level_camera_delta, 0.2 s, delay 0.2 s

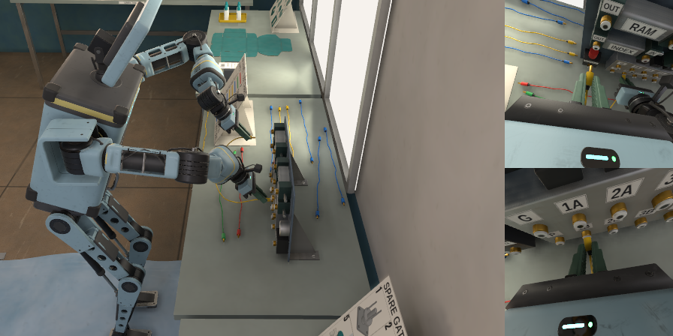R 58 1159 1340, 65 76 0, 0 0 -100, 12. L -8 986 1502, 64 77 1, 1 0 -100, 12. Base. Camera 1218, 1 61 80, 100 -1 0

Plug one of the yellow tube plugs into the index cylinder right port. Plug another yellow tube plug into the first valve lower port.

R498501501500500499488 L499500500500500500488
